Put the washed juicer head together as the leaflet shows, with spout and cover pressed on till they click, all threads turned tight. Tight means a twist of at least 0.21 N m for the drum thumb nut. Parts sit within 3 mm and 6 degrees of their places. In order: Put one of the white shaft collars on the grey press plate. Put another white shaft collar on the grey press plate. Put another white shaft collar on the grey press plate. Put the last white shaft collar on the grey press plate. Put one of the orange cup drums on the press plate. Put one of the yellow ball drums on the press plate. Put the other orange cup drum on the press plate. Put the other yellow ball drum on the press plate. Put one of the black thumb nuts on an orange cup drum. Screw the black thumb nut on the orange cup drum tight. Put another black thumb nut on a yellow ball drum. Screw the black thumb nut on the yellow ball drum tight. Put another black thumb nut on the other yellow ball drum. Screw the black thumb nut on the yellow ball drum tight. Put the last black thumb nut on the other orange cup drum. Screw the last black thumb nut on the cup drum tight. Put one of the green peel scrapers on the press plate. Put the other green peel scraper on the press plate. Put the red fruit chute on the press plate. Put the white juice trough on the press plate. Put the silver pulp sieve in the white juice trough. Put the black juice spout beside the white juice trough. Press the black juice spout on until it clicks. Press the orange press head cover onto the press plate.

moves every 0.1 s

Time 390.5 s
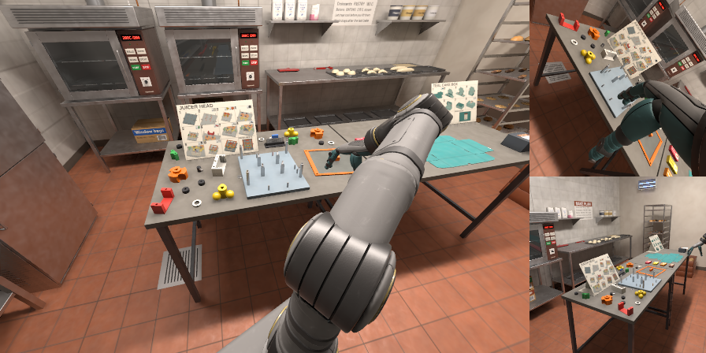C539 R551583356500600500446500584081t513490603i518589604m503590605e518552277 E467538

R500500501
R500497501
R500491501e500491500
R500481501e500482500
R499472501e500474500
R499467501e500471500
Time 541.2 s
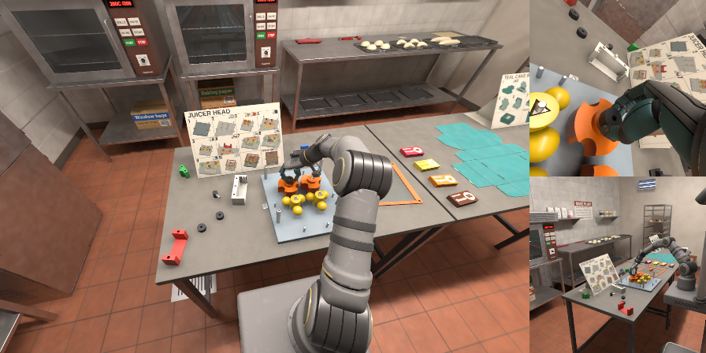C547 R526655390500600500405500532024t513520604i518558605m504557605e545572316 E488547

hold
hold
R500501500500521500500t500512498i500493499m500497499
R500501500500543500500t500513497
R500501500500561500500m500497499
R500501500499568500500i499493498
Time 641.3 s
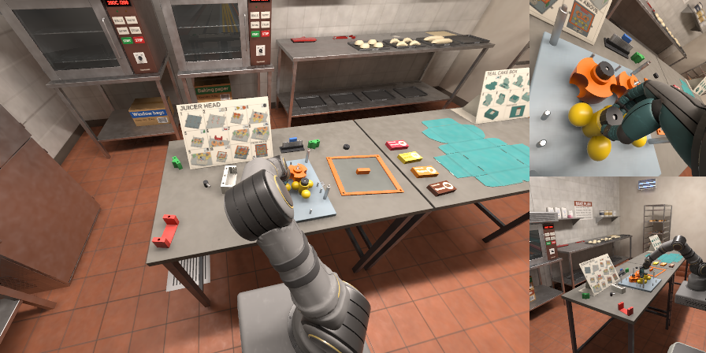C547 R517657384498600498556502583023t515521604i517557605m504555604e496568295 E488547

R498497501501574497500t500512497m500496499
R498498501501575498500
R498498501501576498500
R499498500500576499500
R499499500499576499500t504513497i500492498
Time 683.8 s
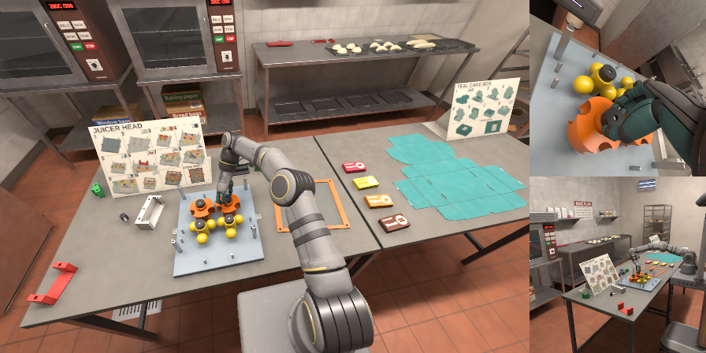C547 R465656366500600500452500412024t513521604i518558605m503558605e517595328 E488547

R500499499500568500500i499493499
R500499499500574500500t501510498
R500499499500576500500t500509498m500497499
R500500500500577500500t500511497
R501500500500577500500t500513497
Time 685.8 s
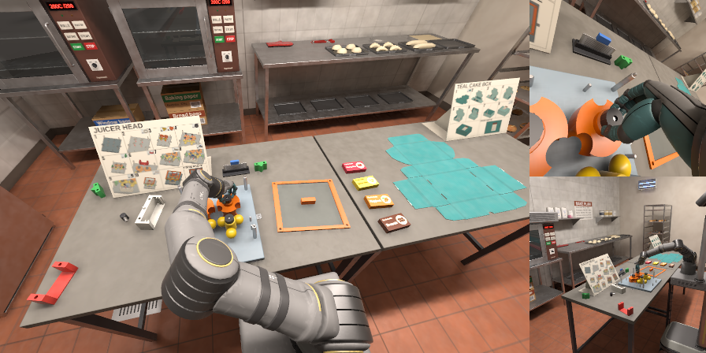C547 R465656367498600499563502577024t513520604i518557605m503557605e478580275 E488547

R501499500501576498500
R501499500500576498500
R501499499500574498500t503514496i499492498
R501499499499557498500
Rt504512498i499494499
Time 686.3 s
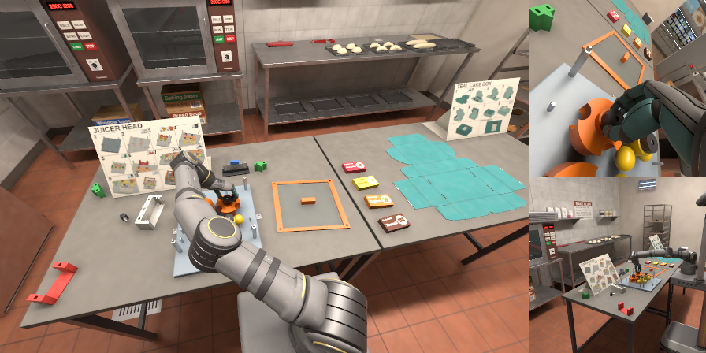C547 R465656367499600501600501494024t511521604i518557605m503558605e476599295 E488547

R501500499499497499500t501504499i500497499m500498499
R501500499499465499500t500499500i500499500m500500499
R500500499499441499500t499499500i500501500m500501500
R500499498500429499500t499498500i500502500m500502500
R501499498500424499500t499498500i500503500m500503501e502455439
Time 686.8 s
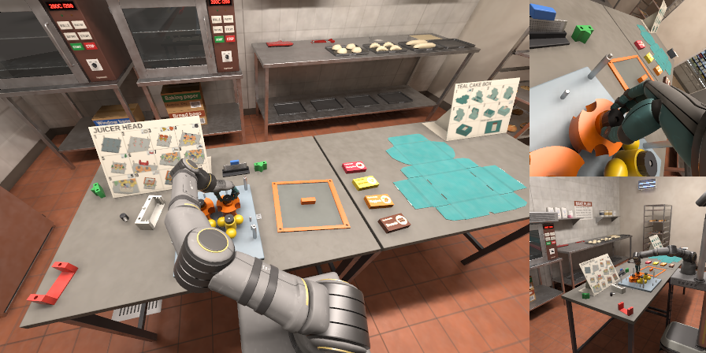C547 R465656367499600500590501545029t512518605i518559605m503560605e474592285 E488547

R501499498500423499500t499496500i500504500m500504500
R501500498501422498500
R501501498501423499500t500498500i500501500
R501502498501429499500
R501501498501436500500t501500500i500501500
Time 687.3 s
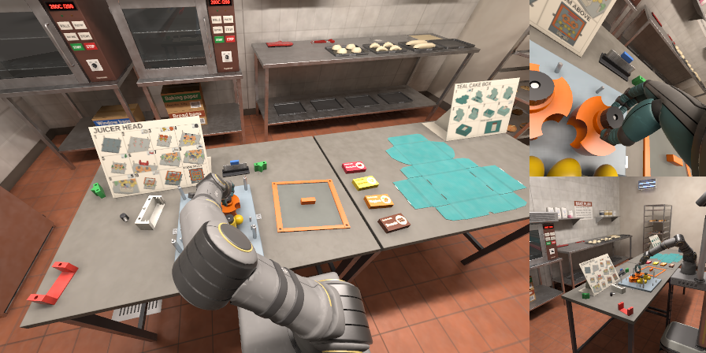C547 R465657366500600498510502600035t511515604i518562605m503563605e484571276 E488547

R500499499501442501500
R499497500501449501500
R499495501501455501500e565480545
R499494501502460501500i499498500e561490541
R500495501501461501500e558497539
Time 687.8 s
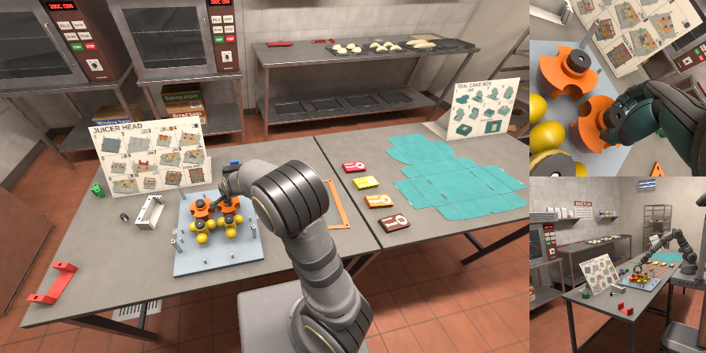C547 R465657365501600499447501585036t512515604i518564605m503564605e509559293 E488547

R500496501501458501500i499498500e559505541
R500496501500452501500i500498500e558513543
R500496502500446502500e554521544
R500496502499438502500
R500497502499431503500
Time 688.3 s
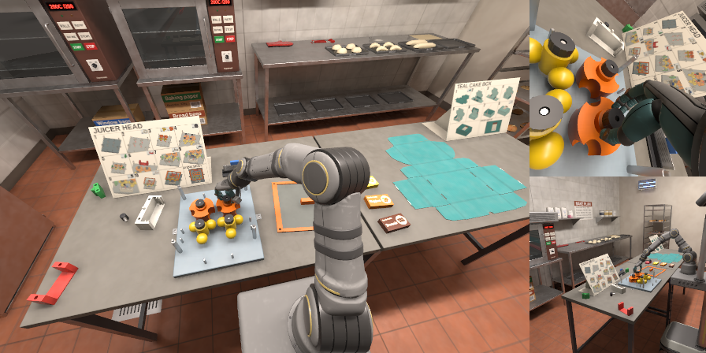C547 R464657365502600501405502532035t512515604i518562605m503564605e529563309 E488547

R501498502499426502500i500501500
R503499502499425502500
R504500502499424501500
R504501501499424500500t501504500i500496500m500496500
R503502501499424499500t500505500i500495500m500495500
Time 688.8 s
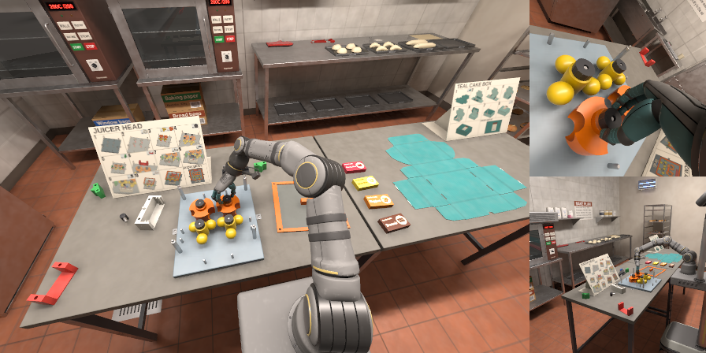C547 R464656366499600501424500435032t512517605i518561605m503562605e530583325 E488547

R503502500499430499500t500505500i500495500m500495500
R503501499499450499500t500505500i500499500m500495500
R503501498499472499500t500499500m500495500
Rt500503499i500496499m500499499
Rt501508498i500493498m501499499
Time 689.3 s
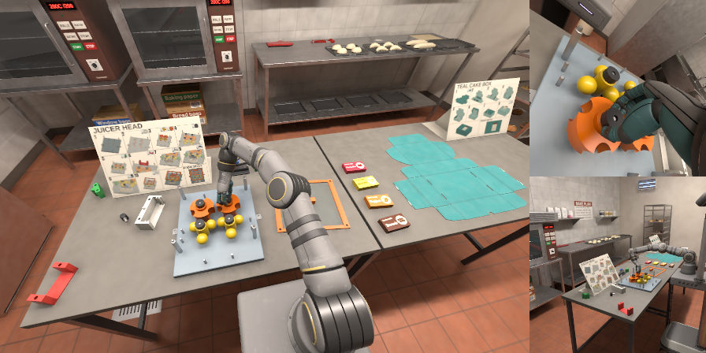C547 R465656366500600500468500405026t512519604i518559605m503557605e515598328 E488547

Rt501513497i500491498m501498498
R501499500t501513497m501496499
hold
R501499500500500500500t502513497
Ri499492498
hold
R501499499500505500500
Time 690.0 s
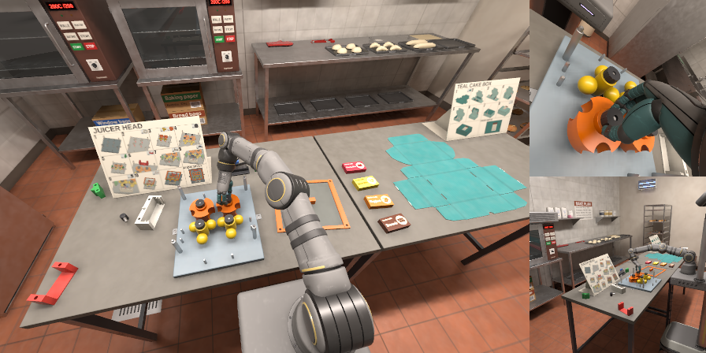C547 R465656366500600500468500405024t513521604i517558605m504557605e514599328 E488547

R501499500500525500500
R500499500500547500500
R500499499500564500500
R500499499500573500500
R500499499500576501500
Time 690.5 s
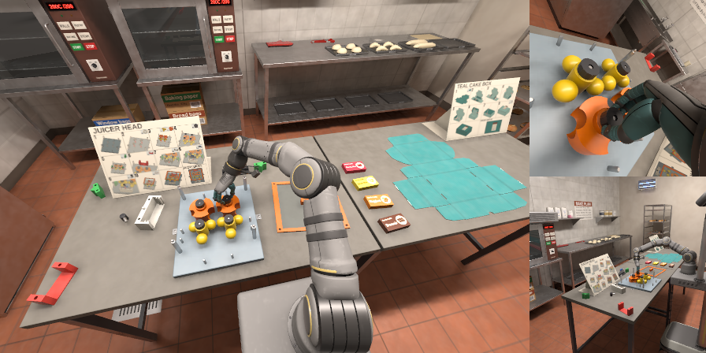C547 R464657366501600500416501446024t513520604i517557605m504557605e528585326 E488547

R501499499500577501500
R501499499500577501500
R501500500500575500500
R501500500500569500500
R501500500500563500500
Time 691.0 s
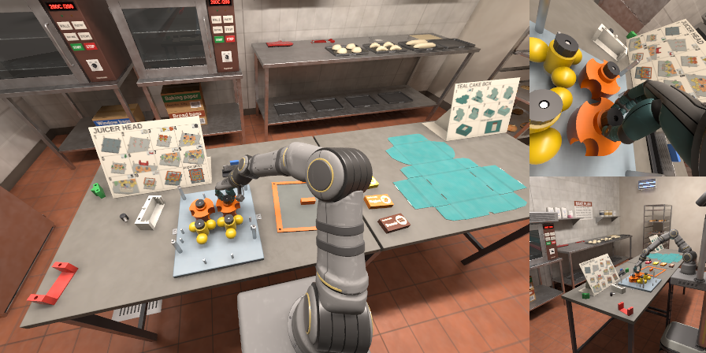C547 R465657366501600499409501541024t512520604i517557605m504557605e532565311 E488547

R501500500501556500500
R501500500501549500500
R500499500501542500500
R500499500501538500500e444499458
R500500500501538500500
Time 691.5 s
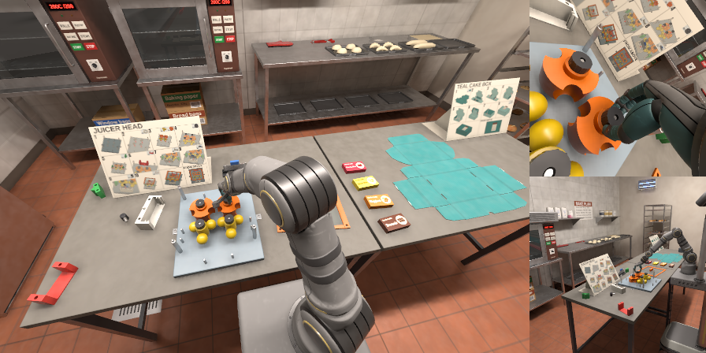C547 R465657366500600499451501587024t512522604i518558605m504558605e512558295 E488547

R500500501501541499500e439515455
R500499501501546499500
R500499501501552498500e437534454
R500498502501560498500
R500498502502568498500
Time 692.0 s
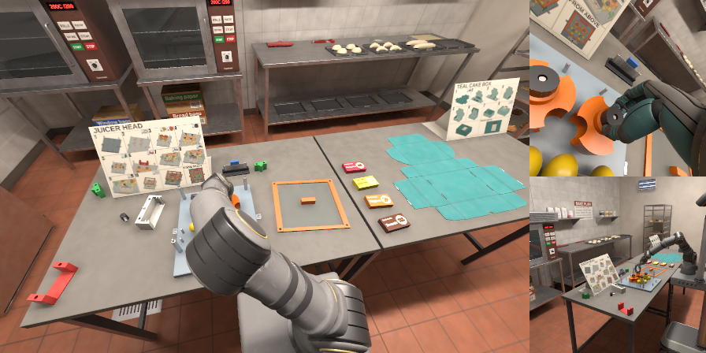C547 R465657366499600498517502599024t514521604i518558605m504557605e489567279 E488547

R500498502502573498500
R500498501502575498500
R500498500501576498500
R500499500500576498500
R500499500499576498500
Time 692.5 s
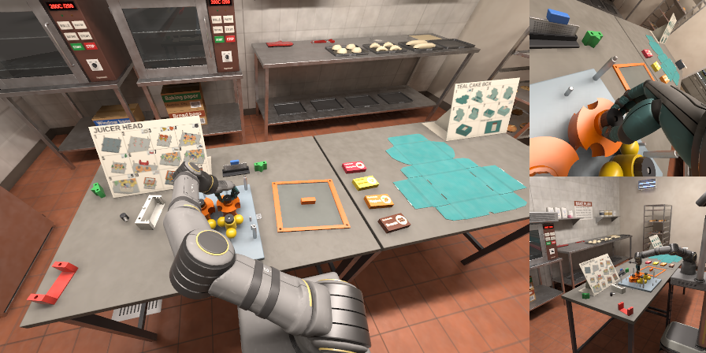C547 R465656367498600500593502537024t511520604i517557605m504557605e475589283 E488547

R501499499499569498500
R501499499499548498500t505514497
R500500499499520498500t504509498i500496499m500497499
R500500499499484498500t501502500i500499500m500499500
R499499499499455499500t500499500i500501500m500501500
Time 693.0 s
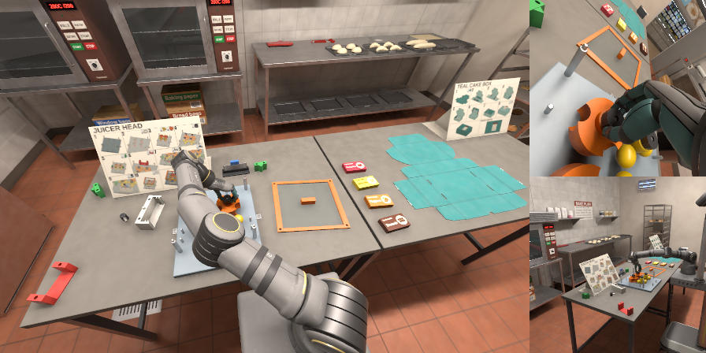C547 R465657367499600501600501498025t511520604i517558605m503558605e477599298 E488547

R499499499500436499500t500498500i500501500m500502500e487465437
R500499499500428499500t500498500i500502500m500502500
R500499498500425499500t500497500i500502500m500502500
R501500498500424498500t500497500i500503500m500503500
R501500498501424498500t500497500i500502500
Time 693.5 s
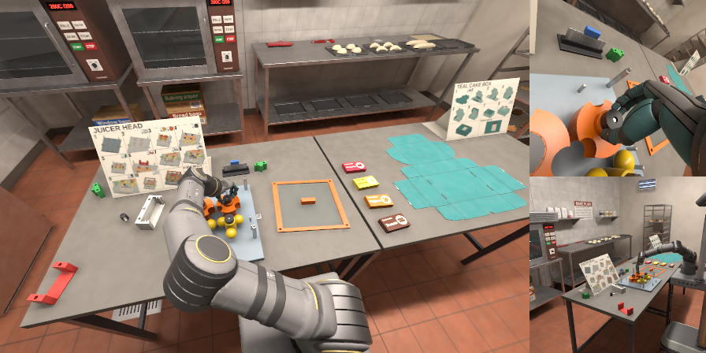C547 R465656367499600499560501580033t510516604i517561605m503562606e477583277 E488547

R501501498501426499500
R500501498501429500500t501499500
R500501498500434500500i500501500
R499499499501442501500t502500500
R498497500501451501500e565474544
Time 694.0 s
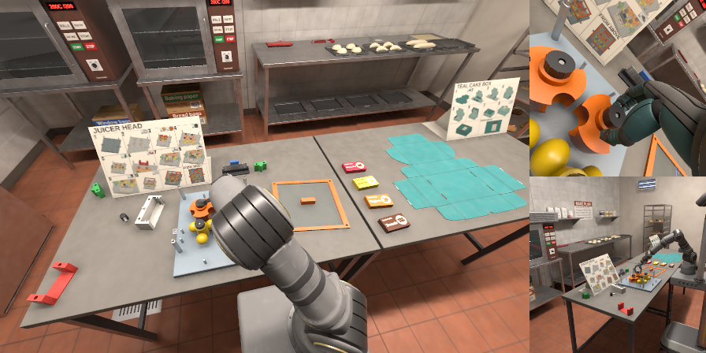C547 R465658366501600498474502597036t512515604i517565605m503563606e496562284 E488547

R499495500502458501500
R500495501501461501500e559492540
R500495501501461501500i500498500e559499540
R500496501500458501500i500497500m501500499e557506540
R499496501500456502500
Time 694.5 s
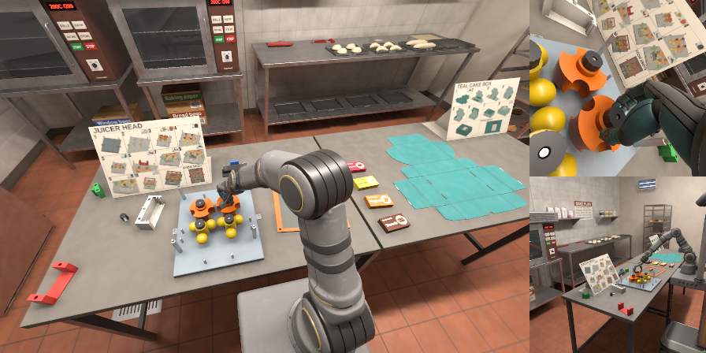C547 R465657365502600500428502569035t512515604i517563605m504563605e519559300 E488547

R500497501500451502500
R500497501500442502500
R501497502500434502500
R501497502499429502500i500501500m499500501
R502499502499427501500t500505500i500494500m499496501
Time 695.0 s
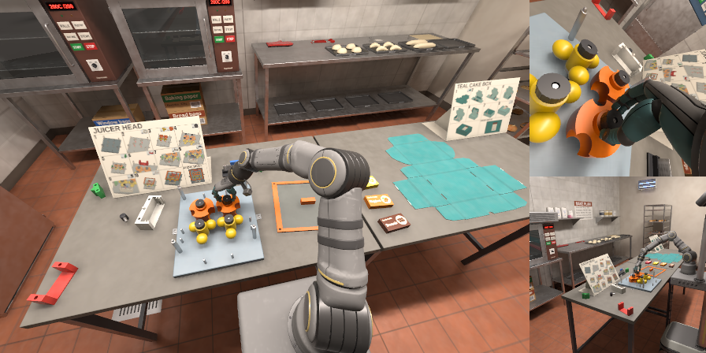C547 R464656366501600500400501494035t512515604i517562605m504564605e534570316 E488547

R503500501499426501500t500510500m500490500
R503501500499436500500t500505500m500494500
R503501500499457500500t500498500i500496500m500494500
Rt500504499i500495499m500500499
Rt500510498i500492498m500498499
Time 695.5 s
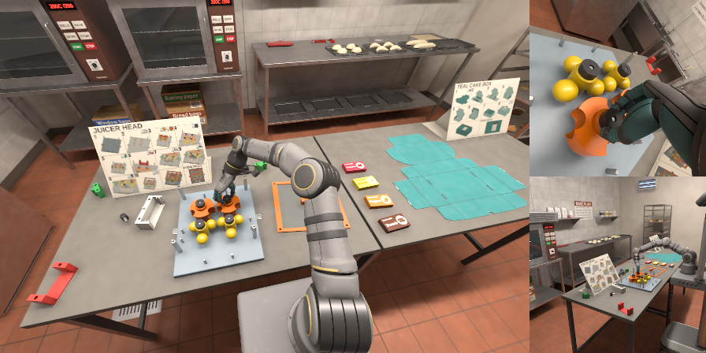C547 R465656366500600500425500434026t513518605i517558606m503557605e529587327 E488547

R502501500500507500500t501516496i500490497m500497498
R501500500500530500500t501514497i500489497
R501500500500552500500e522459477
R501500499500566500500
R501500499500572500500
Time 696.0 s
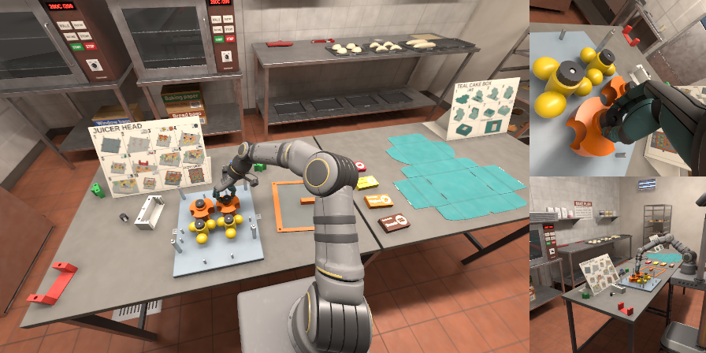C547 R464656366500600500402500479024t511520604i518556605m503556605e534578322 E488547

R501500499500574500500
R501501499500571500500
R501501499500563500500t505514497i499491497
R501501500500555500500
R501501500500549500500
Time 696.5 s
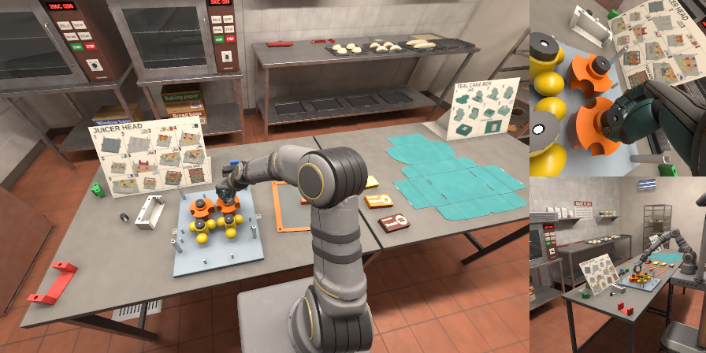C547 R464657366501600499421501561024t510521604i518557605m503557605e527562306 E488547

R501500500500544500500t506512497i499490497
R500500499501540501500e445494459
R500500499501537500500
R500500499501538500500e443508458
R500500500500544499500
